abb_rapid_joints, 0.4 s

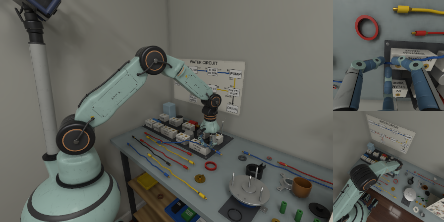R joints 19 40 85 3 48 -84, 526 -184 68, 0 -1 -100, 45 89 -1, 18, tips 0 -17 146, 13 8 146, -15 8 146. Torso joints 274. Base. Camera -147 -632 590, 61 70 -38, 74 -67 -5
MoveAbsJ [18.5,40.0,84.9,2.8,47.6,-83.7], vmax, fine, tool0;
g_MoveTo 17.6;
Set_thumb [0.0,-17.3,146.2];
Set_index [13.4,8.0,145.9];
Set_middle [-15.4,8.2,145.8];
Set_torso [274.4];
Set_base [0.0,0.0,0.0];

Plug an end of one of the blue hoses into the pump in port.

MoveAbsJ [18.5,39.5,84.9,2.8,48.1,-83.7], vmax, fine, tool0;
g_MoveTo 24.9;
Set_thumb [0.0,-20.5,146.1];
Set_index [17.0,10.4,146.3];
Set_middle [-17.3,10.3,146.4];
Set_base [-0.1,-0.2,0.0];
